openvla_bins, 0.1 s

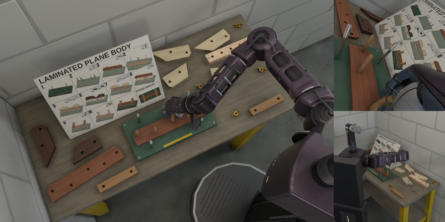R 21 19 1161, -3 38 93, -95 -31 9, 18, tips 12 24 104, 20 55 106, 5 54 106, -8 35 54, -19 34 49. Base. Camera 1177, 1 -35 -94

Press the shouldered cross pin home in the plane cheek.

128 128 128 128 128 128 56 128 128 128 128 128 128 128 128 128 128 127 128 128 128 128 128 128 128
